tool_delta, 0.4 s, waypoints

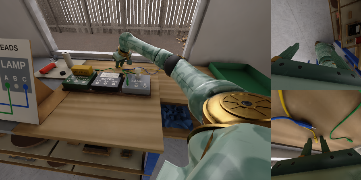R -112 349 663, -33 88 34, -73 -1 -68, 27. L -441 180 -131, 5 100 -4, 62 0 79, 110. Base. Head -52 41. Camera 365, 0 65 76, 100 0 0

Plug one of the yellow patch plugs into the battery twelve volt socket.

R501500503500500500473 L500500500500500500500 B500500500
